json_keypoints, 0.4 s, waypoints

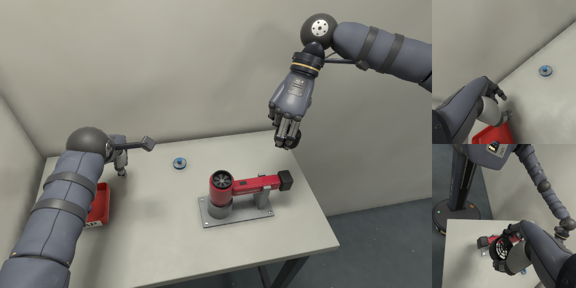R 521 -232 213, 0 0 -100, -47 88 0, 50, tips 16 14 125, 24 79 126, 7 79 125, -10 43 56, -22 41 51. L 737 105 85, 0 0 -100, -91 42 0, 13, tips 15 -27 124, 16 -66 125, 6 -43 70, -10 -41 63, -22 -40 57. Base. Camera 248 171 658, 55 -40 -73, -56 -83 4
{"right": {"points": [521.0, -231.8, 333.4, 537.3, -262.8, 213.4, 504.1, -200.8, 213.5], "thumb": [15.6, 13.7, 124.7], "index": [24.0, 78.6, 125.8], "middle": [6.8, 79.4, 125.2], "ring": [-9.8, 42.6, 56.0], "little": [-21.8, 41.4, 51.3]}, "left": {"points": [737.5, 104.7, 205.2, 722.3, 111.4, 85.3, 751.9, 97.7, 85.2], "thumb": [15.3, -27.1, 124.5], "index": [15.6, -66.0, 125.4], "middle": [6.2, -43.4, 70.2], "ring": [-9.9, -41.2, 63.4], "little": [-21.8, -39.7, 57.4]}, "base": [0.0, 0.0, 0.000]}

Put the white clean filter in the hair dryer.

{"right": {"points": [521.0, -231.7, 333.3, 534.0, -256.3, 213.3, 507.4, -207.0, 213.4], "thumb": [16.7, 38.9, 120.4], "index": [22.0, 68.6, 123.8], "middle": [5.8, 67.4, 122.2], "ring": [-9.9, 42.9, 55.9], "little": [-21.3, 41.3, 51.4]}, "left": {"points": [741.0, -3.8, 198.8, 726.6, 3.0, 78.7, 756.2, -11.6, 78.9], "thumb": [15.9, -26.9, 124.4], "index": [15.4, -65.8, 125.3], "middle": [6.2, -43.3, 73.2], "ring": [-9.9, -40.0, 65.5], "little": [-20.8, -39.6, 59.2]}, "base": [0.6, 0.0, 0.001]}
